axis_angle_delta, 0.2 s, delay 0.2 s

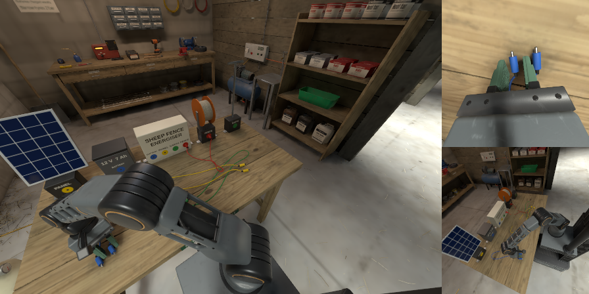R 339 358 19, -40 -15 -91, -35 94 0, 28. Base. Camera 10 121 601, 63 -41 -66, -55 -84 0

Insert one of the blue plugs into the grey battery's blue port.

position: 0.0 -0.1 0.0; rotation: 0.86 -0.38 0.35 0.1; gripper: 0.0
base: 0.0 0.0 0.0
